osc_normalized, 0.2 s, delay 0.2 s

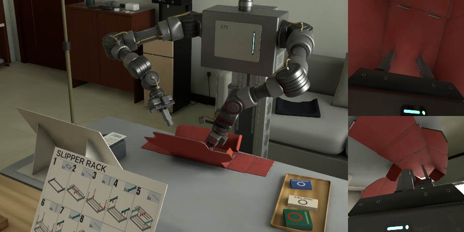R 428 -179 866, 22 59 -78, -94 34 0, 0. L 448 9 778, 1 -41 -91, -100 -3 0, 60. Base. Camera 2063 701 1684, -82 -43 -39, -47 88 1

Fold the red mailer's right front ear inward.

[-0.245, -0.085, -0.155, 0.022, -0.009, 0.013, 0.99, 0.000, 0.000, 0.000, 0.000, 0.000, 0.000, -0.10, 0.000, 0.000, 0.000]
